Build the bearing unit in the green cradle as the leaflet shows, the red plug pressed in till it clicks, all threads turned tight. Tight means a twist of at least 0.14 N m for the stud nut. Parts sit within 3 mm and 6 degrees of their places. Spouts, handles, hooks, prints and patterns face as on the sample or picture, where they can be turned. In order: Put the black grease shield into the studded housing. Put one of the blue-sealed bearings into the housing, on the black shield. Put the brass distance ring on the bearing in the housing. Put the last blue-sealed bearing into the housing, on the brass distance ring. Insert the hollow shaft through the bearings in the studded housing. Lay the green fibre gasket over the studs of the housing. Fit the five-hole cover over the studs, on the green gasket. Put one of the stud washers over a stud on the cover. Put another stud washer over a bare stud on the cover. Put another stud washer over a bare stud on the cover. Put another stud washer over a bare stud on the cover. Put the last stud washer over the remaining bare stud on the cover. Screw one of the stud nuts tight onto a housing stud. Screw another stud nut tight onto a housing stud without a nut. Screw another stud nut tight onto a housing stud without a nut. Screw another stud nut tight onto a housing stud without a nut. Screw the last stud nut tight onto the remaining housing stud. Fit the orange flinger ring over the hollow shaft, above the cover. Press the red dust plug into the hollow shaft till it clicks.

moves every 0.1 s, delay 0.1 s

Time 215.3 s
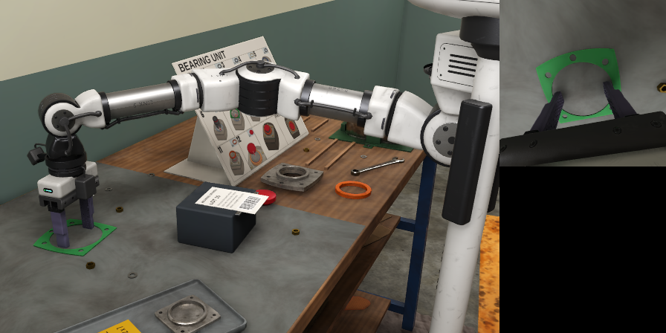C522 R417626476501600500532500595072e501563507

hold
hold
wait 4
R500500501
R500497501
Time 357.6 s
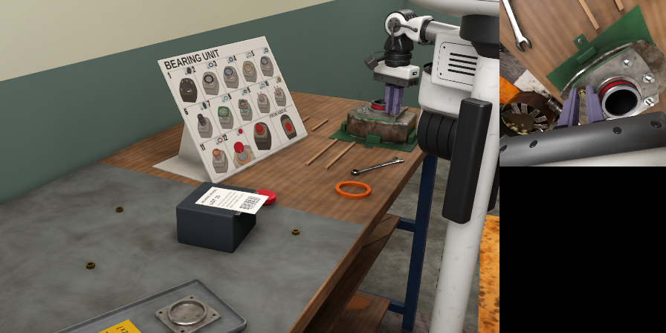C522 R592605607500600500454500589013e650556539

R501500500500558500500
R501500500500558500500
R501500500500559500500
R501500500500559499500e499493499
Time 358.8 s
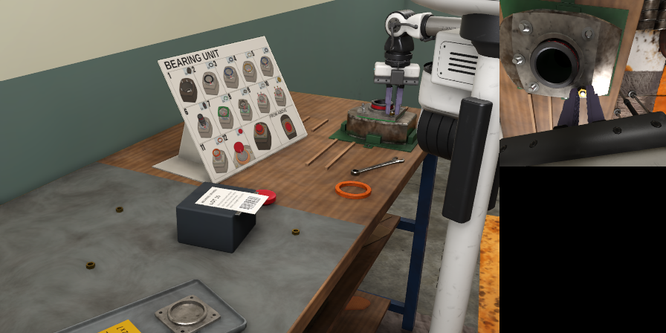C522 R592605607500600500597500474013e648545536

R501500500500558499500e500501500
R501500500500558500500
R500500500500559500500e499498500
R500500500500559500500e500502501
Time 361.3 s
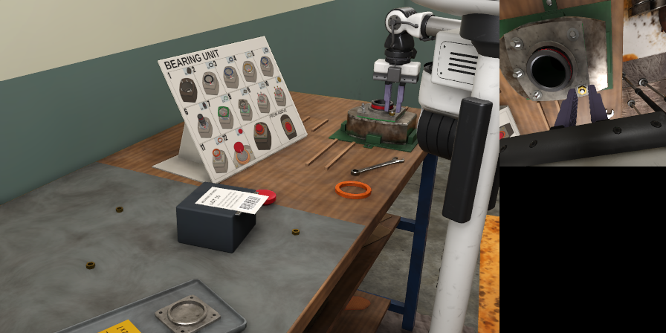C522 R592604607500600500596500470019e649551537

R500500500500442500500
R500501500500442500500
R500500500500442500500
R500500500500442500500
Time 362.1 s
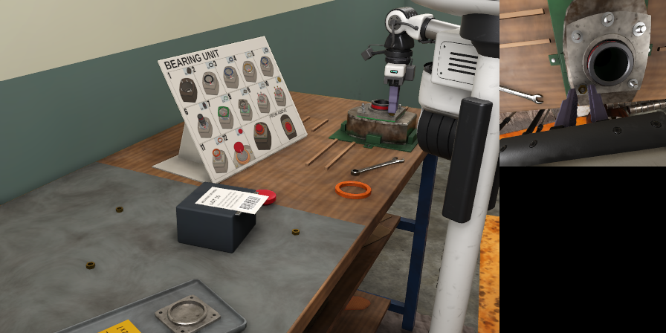C522 R592604607500600500525500597019e650558539

R500500501500442500500
R500500500500442500500
R500500500500442500500e500497499
R500500500500442500500e500492498
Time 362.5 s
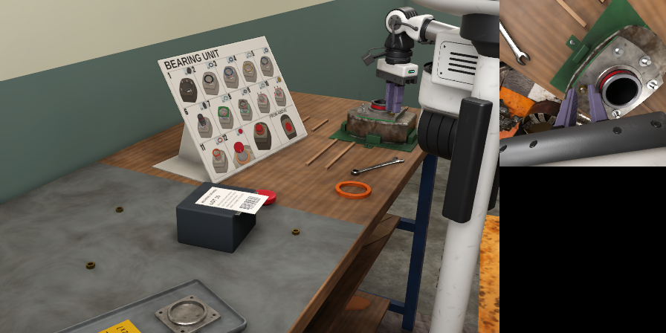C522 R592604607500600500448500586019e650560540

R500500500500442500500
R500500500500441500500
R500500500500441500500
R500500500500442500500
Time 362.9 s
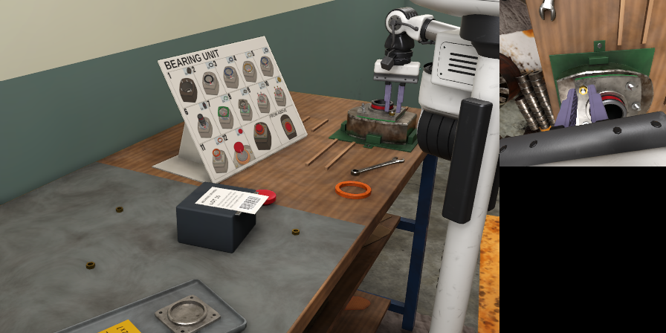C522 R592604607500600500402500522019e650559539

R500501500500446499500
R500504500500464499500
R500505500
R500505500500497500500
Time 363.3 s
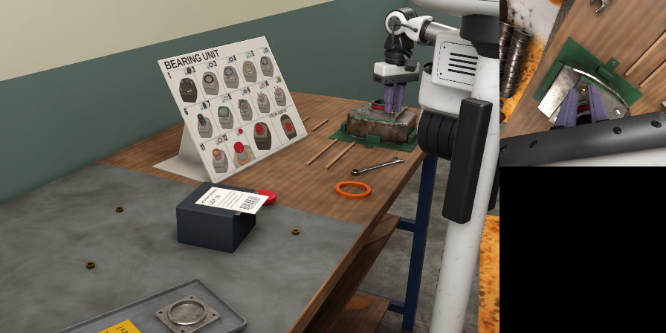C522 R592605607501600500408501461019e650562540

R500502500
hold
R500500500500501500481
hold
hold
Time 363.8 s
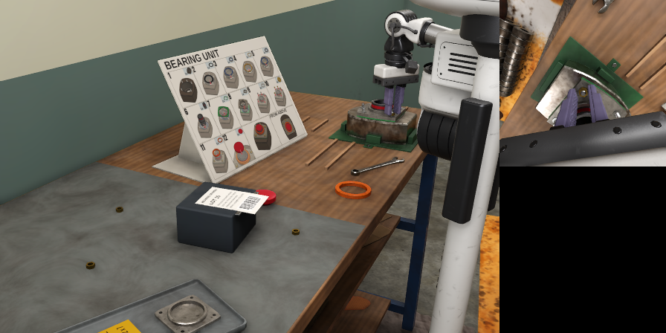C522 R592605607501600500408501461019e650562540

hold
hold
hold
R500500500500522500500
R500500500500544500500
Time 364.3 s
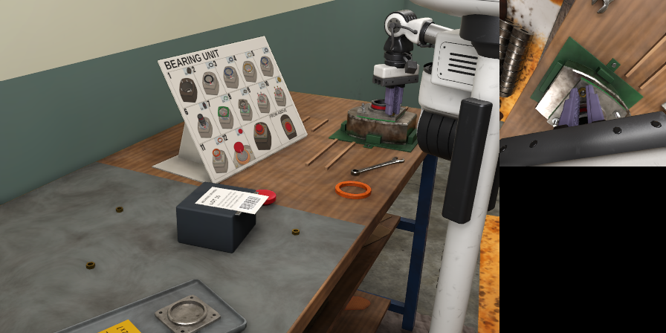C522 R592605607501600500407501462012e650562540

R500500500500556500500
R501500500500557500500
R501500500500558500500
R501500500500558500500
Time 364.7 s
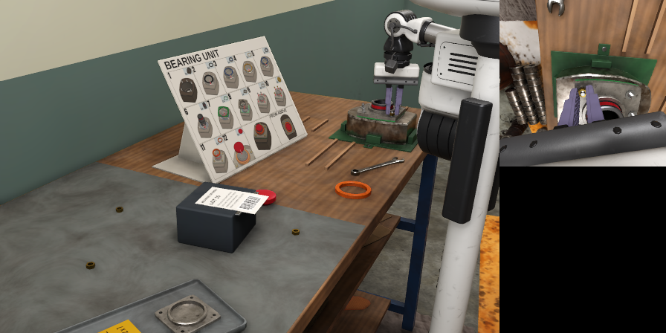C522 R592605607501600500404501527012e650560539

R501500500500558500500
R501500500500558500500
R501500500500558500500
R501500500500557500500
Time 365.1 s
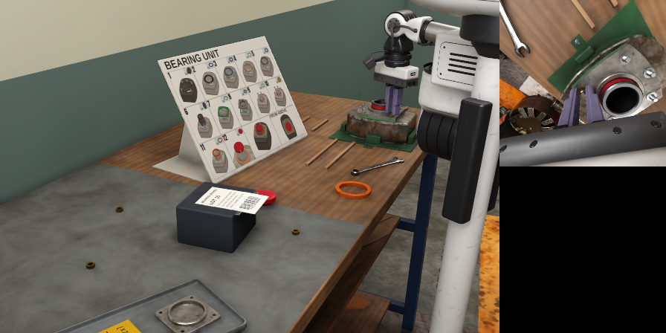C522 R592605607500600500453500588012e650557539

R501500500500557500500
R501500500500558500500
R501500500500558499500e500493498
R501500500500558499500
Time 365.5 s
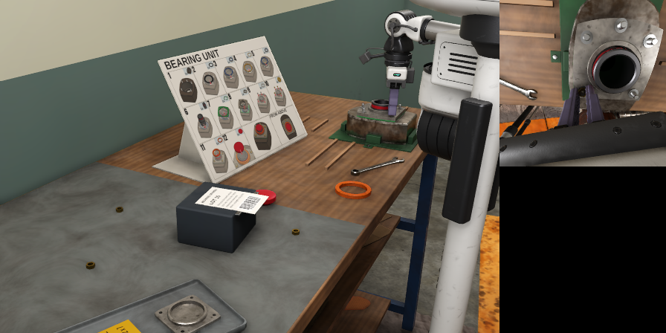C522 R592605607500600500529500596012e650554538

R501500500500558499500
R501500500500558500500
R501500499500558500500
R501500499500558500500
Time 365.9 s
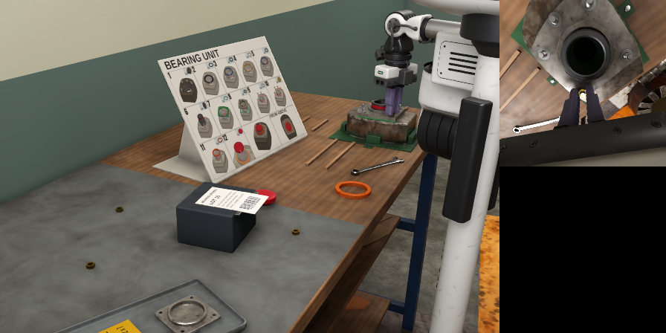C522 R592605607500600500589500545012e649550538

R501500499500557500500
R501500499500557500500
R501500499500558500500
R501500499500556500500
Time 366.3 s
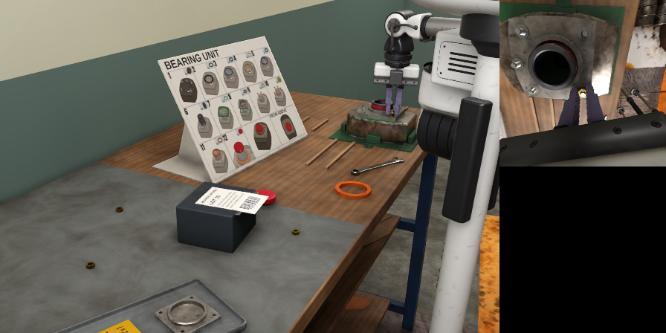C522 R592606607500600500595500468012e648545536

R500500499500547500500e498496500
R500500499499536500500e502509502
R500500499499530500500
R500500500500527500500
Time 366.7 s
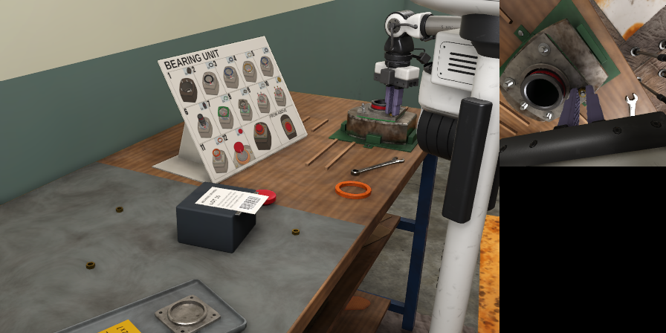C522 R592606607500600500556500417012e648544536

R500500500500518500500
R500500500500508500500
hold
hold
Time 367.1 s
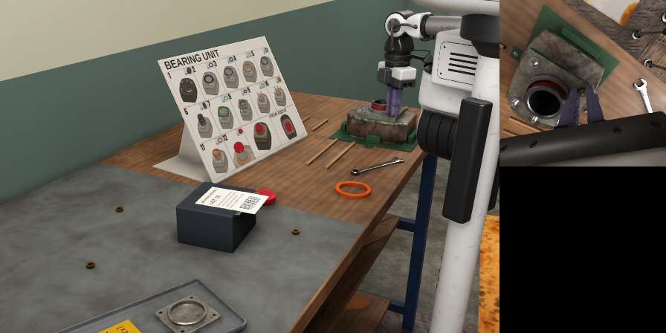C522 R592606607500600500533500406012e648543536

R500500500500501500510
R500500500500501500504
hold
hold
hold
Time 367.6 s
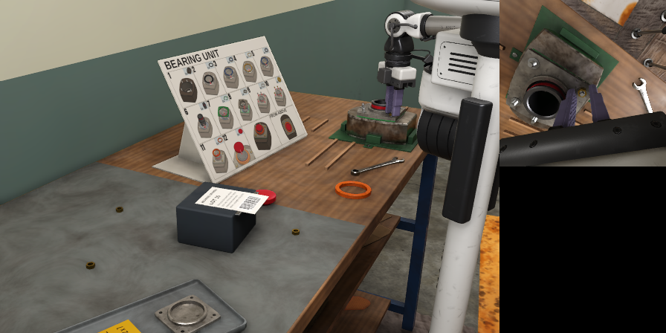C522 R592606607500600500532500405022e648543536

R500500501
hold
hold
R499492500
R498485499500499500500
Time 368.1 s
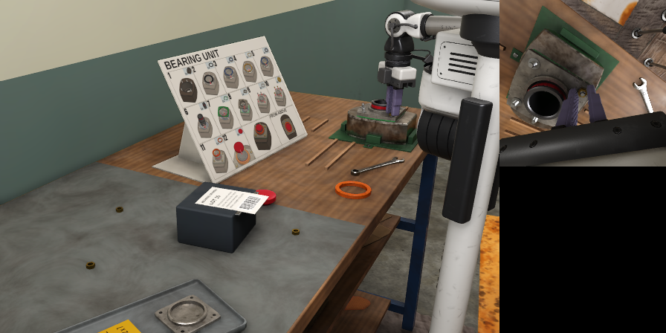C522 R592605607500600500532500405016e648543536

R491483497500497500500
R482487494500494500508
R467492491500489500500e489499511
R455497487500485500500e485503516
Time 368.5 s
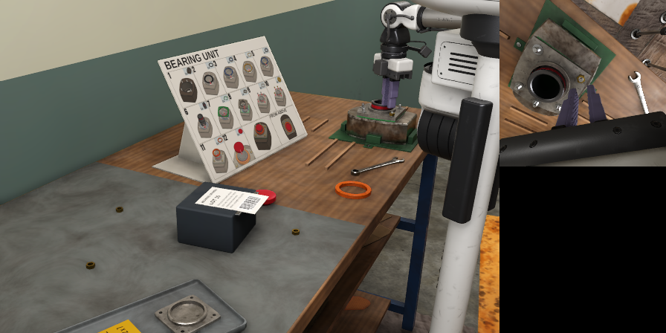C522 R587599605500600500537500407016e646540536

R446500484499483500500e482514523
R444500484500482500500e478514525
R443500483500481500500e474508524
R444500483500481500500e471502522
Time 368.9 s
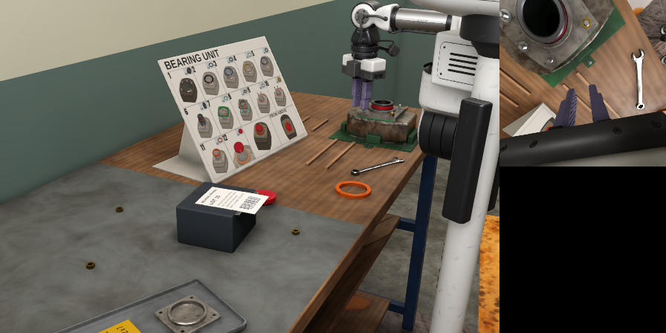C522 R566599600500600500558500419024e639544544

R444500483500482500500
R444500484500482500500
R444500483500482500500
R444500481499481501500
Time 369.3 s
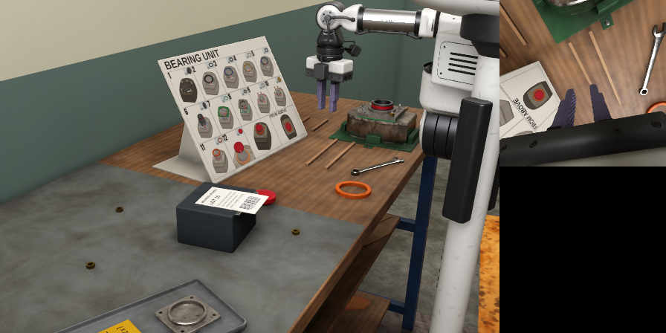C522 R543599593501600500577499437024e626544553

R445500479499481501500
R447500476500481501500
R449500472500481500500
R451500469500480500500
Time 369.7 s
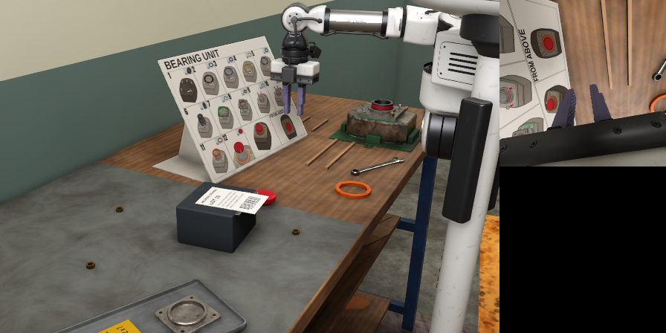C522 R521599584500600500591500459024e610544559

R453500465500480500500
R456500462500480501500e464503506
R459499458500480501500e464504505
R462500456500480501500
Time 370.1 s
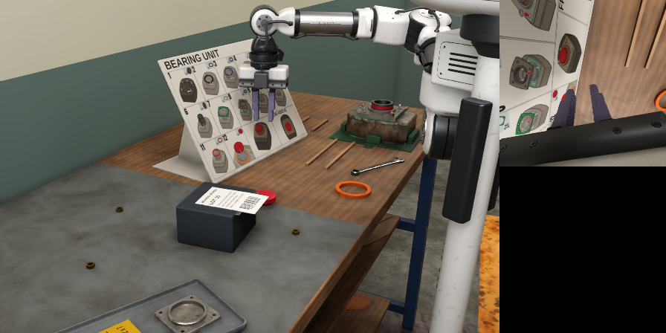C522 R503599569500600500599500486024e594544562

R466500453500481500500
R469500450500481500500
R472500448500481500500
R474500447500481501500
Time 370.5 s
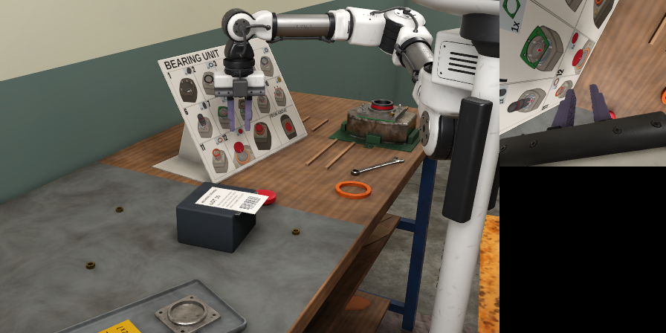C522 R489599550501600500599499513024e580545563

R475500448499482501500
R475500447499482500500
R474500447500482500500
R474500447500482500500
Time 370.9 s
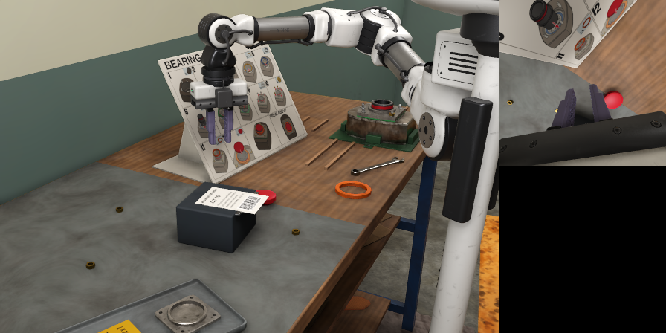C522 R479599529500600500593500538024e566544560

R475502449500481500500
R477506451499481500500e460508486
R480515456499480501500
R483524464499480501500
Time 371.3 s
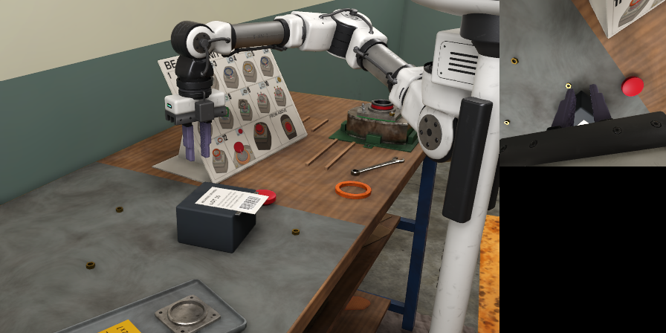C522 R469600508501600500579500561024e549545555

R487534474500480501500
R491539483500482500500
R496535491500486500500
R498525497500491500500
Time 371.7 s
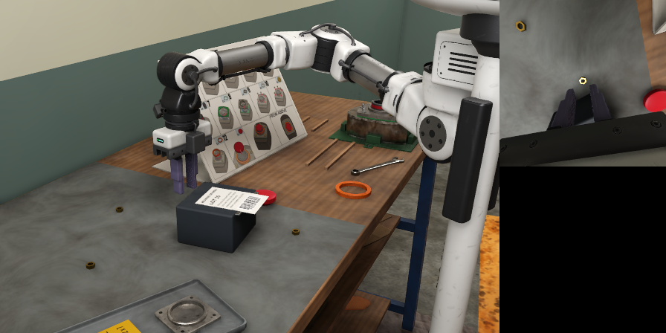C522 R464614498500600500561500580024e538552551

R500513500500495501500
R500505500
hold
hold
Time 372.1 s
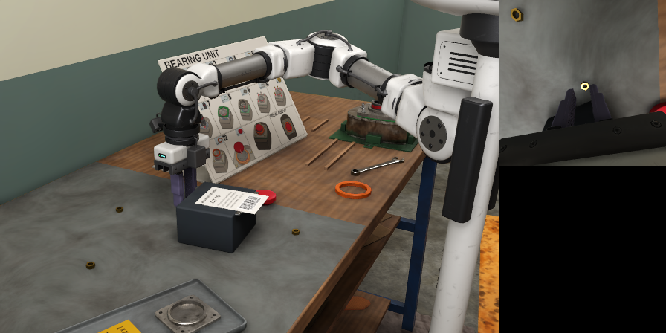C522 R464619498500600500555500583024e537555551

hold
R501506502
R502512503
R502515503500499500500
R501513501
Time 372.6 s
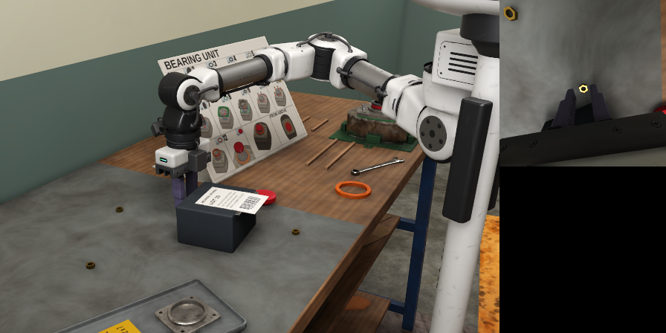C522 R465622498500600500555500583024e538557552

R501508500
R500503500
hold
R500500500500500500486
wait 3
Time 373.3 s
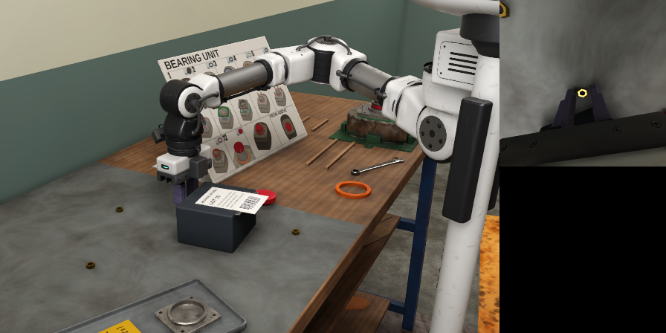C522 R465625499500600500555500584024e538558552

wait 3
R500500500500500500497
hold
hold
R500492500
R499482501500499500500
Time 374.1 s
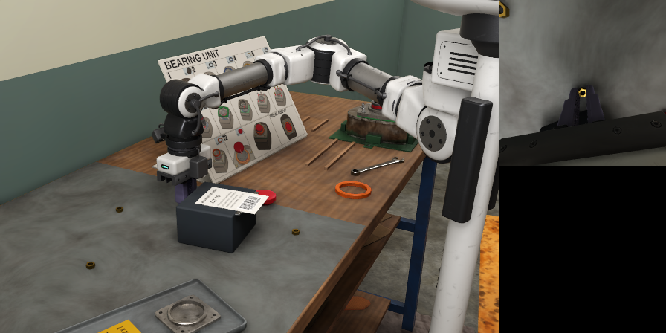C522 R465625499500600500555500584012e538558552

R497466504500495500500
R497455507500491500500
R500449513500487500500
R505451520500484500500
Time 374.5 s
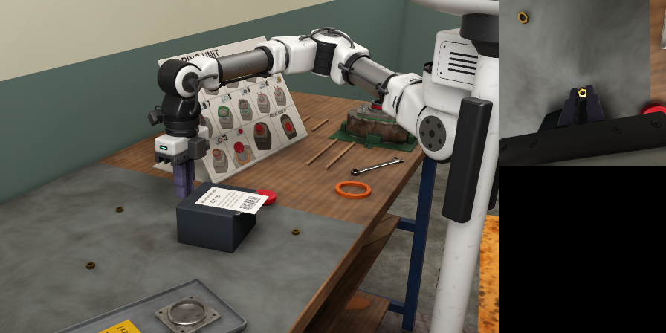C522 R464613500500600500549500587012e539553552

R514459528500482500500
R523469534500482499500e530496514
R532482539500483499500
R537492542500484500500
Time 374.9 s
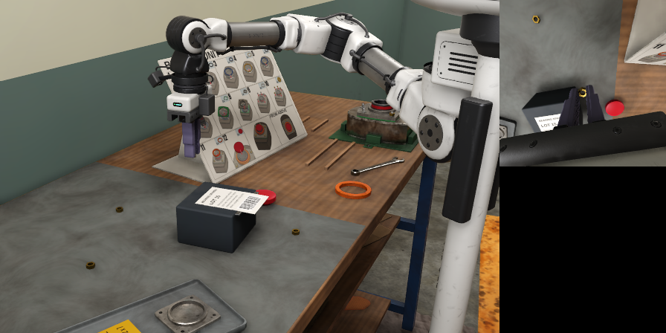C522 R469596510500600500528500596012e547547555

R539498543500484500500
R540500542500485500500
R540501542500485499500
R540500542500486499500e551502508
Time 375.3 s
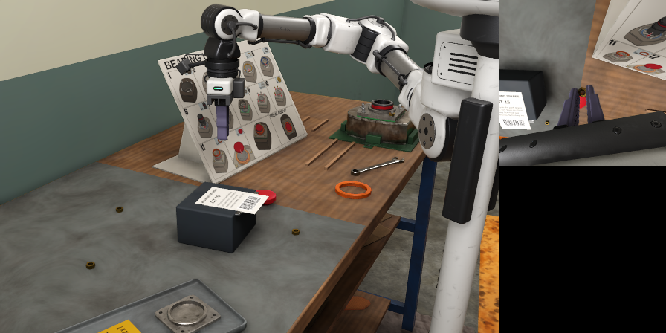C522 R484594527500600500506500600012e566550562

R540500543500485500500e552495503
R539500542500485500500
R539500542500485500500
R539501542500486500500e546495494
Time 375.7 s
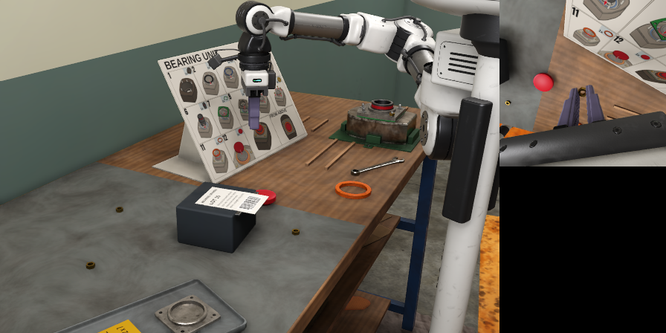C522 R501594545500600500485500599012e587551565

R540500543500486500500e545494492
R540499542501485499500
R539500542500485500500e538501491
R540501543500485500500e536496488
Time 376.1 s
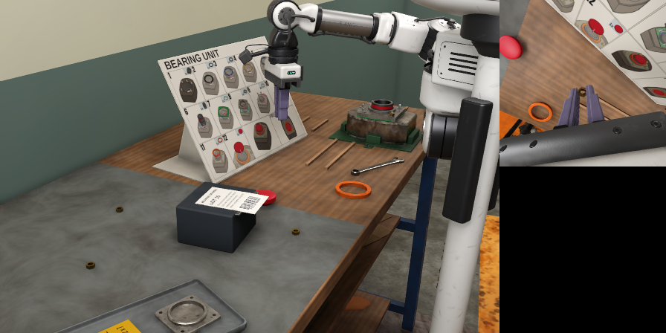C522 R516594562500600500466500594012e605551563

R540500543500486500500e533498488
R540500542501485500500
R539500542501485500500
R540500543500485500500e522496489
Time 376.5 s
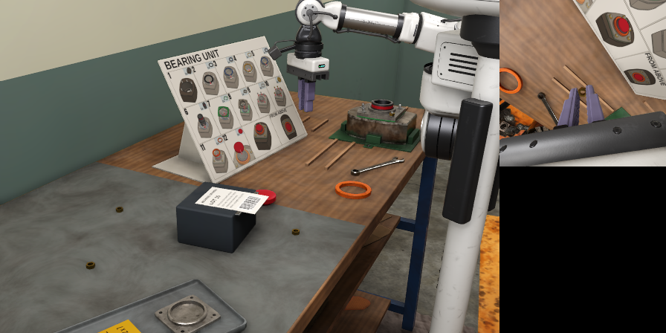C522 R535594581500600500445500584012e622552557

R540500543500485499500e518491489
R540499543501485499500
R539500542501485500500
R539500543500486500500
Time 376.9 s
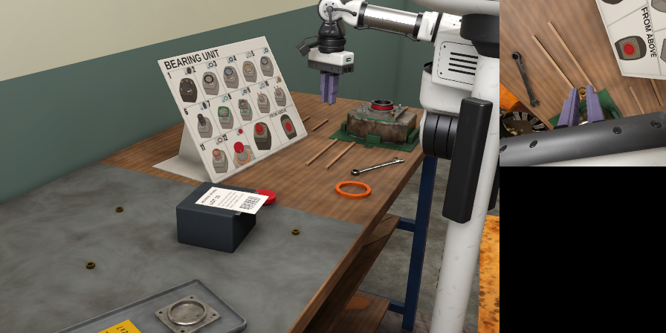C522 R549594596500600499431501572012e627551554

R540500543500486500500
R540499543501485500500
R540500542501485500500
R539500542501485500500
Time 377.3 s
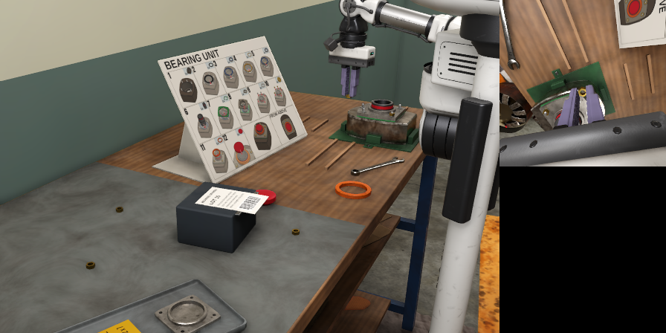C522 R565594613500600499418500557012e630553554

R538502541500485500500
R535504539501486499500
R526507530501489499500
R516508519501493500500
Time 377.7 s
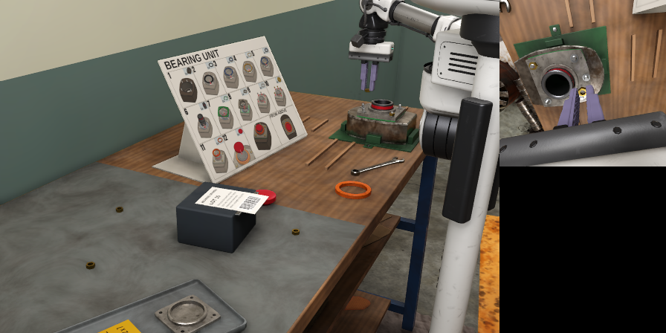C522 R580595629500600499408500540012e627555555

R507506509
hold
hold
hold
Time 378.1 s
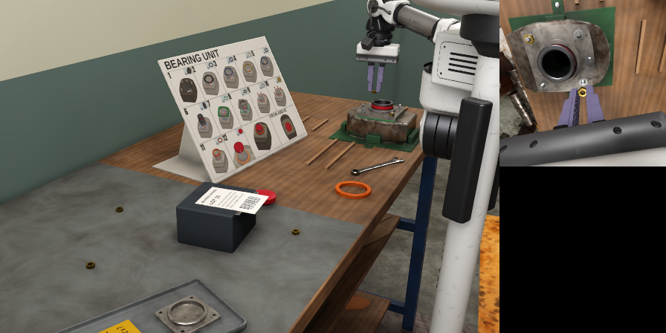C522 R585597634500600499406500534012e626556556

hold
hold
R499499500
hold
hold
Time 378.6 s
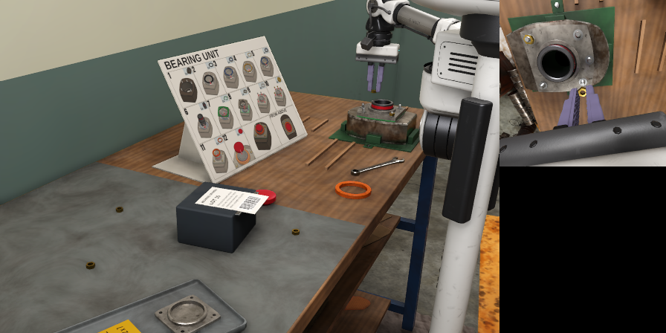C522 R584597634500600500406500534012e626556556

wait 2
R500502500500500499500
R500505500
R500506500500500499500
R501506500
R500506500
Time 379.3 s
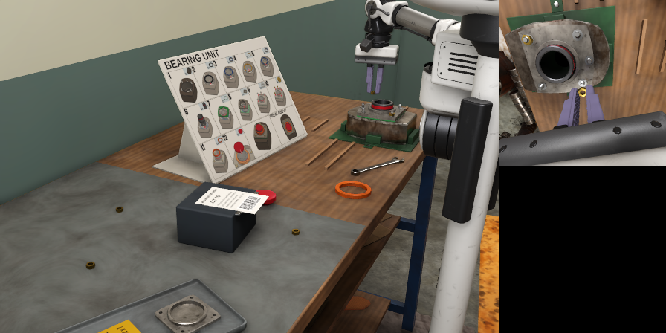C522 R584598634501600500406501534012e626556556

R500507500
R500507500
R501506500
R500506499
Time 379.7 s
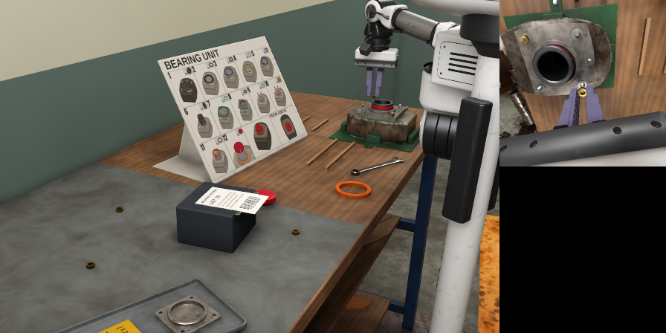C522 R584601634501600500406501534012e626558556

R500506500
R500506500
R500505500
R500504500
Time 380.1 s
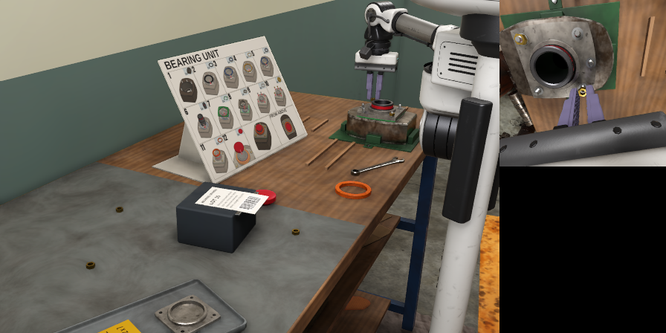C522 R585603634501600500406501534012e627559556

R500504500
R500504500
R500504500
R500505500
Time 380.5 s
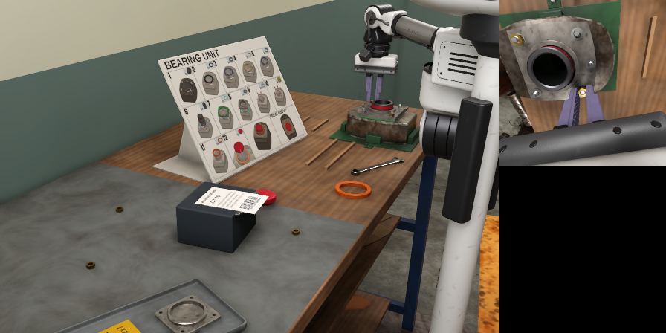C522 R584605634501600500406501534012e627560556

R500507500
R500500500
hold
hold
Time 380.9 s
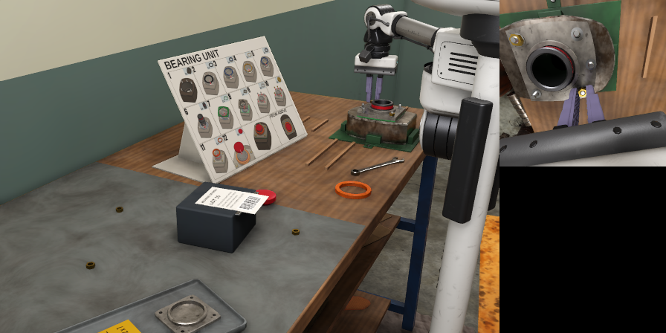C522 R584605634501600500406501534013e627560556

hold
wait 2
R500499500500521500500
R500499500500542500500
R500499500501554500500
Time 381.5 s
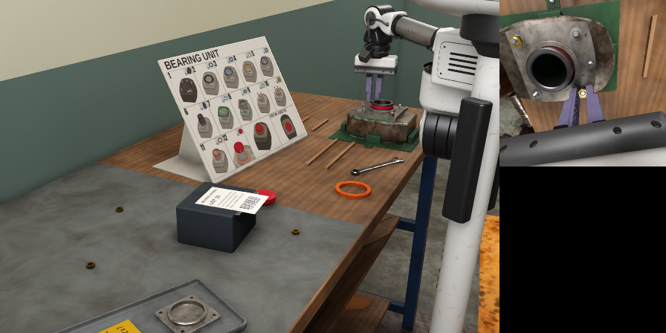C522 R584605634501600499409501542012e627560556

R500499500501555500500
R500499500501556500500
R500499500500556500500
R500499500500555500500
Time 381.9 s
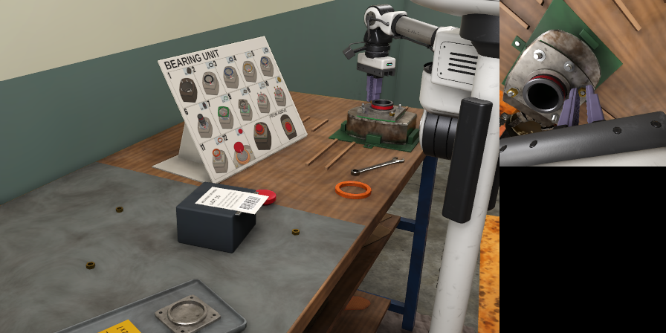C522 R584605634501600500463501593012e627559556

R501499500501555500500
R500499500501555500500
R500499500501555500500
R500499500500555500500
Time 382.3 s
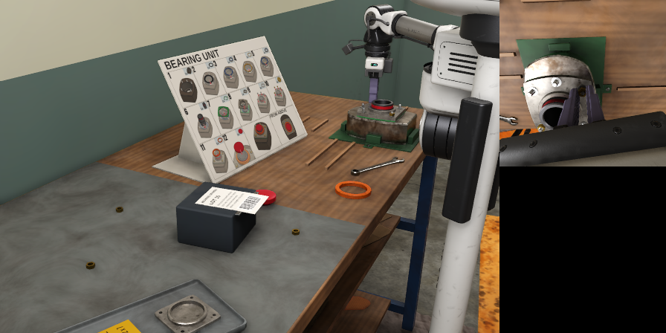C522 R584605634501600500546500589012e627557556

R500499500500556500500e500499499
R501499500500556500500
R500499500501555500500
R500499500501555499500
